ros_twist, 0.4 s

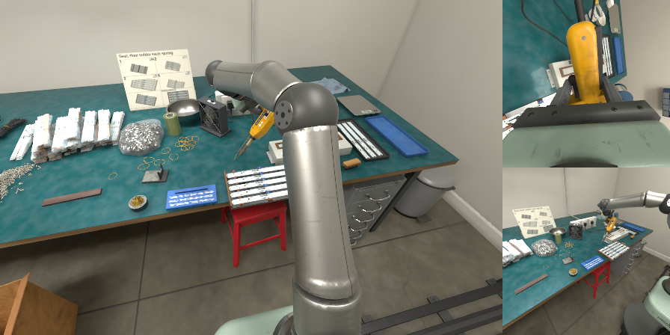R 696 -61 257, 26 -71 -65, -11 -69 71, 57. Base. Camera 13 134 640, 70 -14 -70, -20 -98 0

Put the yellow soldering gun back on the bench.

twist: {linear: {x: 0.017, y: 0.203, z: -0.107}, angular: {x: 0.87, y: 0.13, z: -0.29}}
gripper: {position: 0.047}
cmd_vel: {linear: {x: 0.000, y: 0.000}, angular: {z: 0.000}}
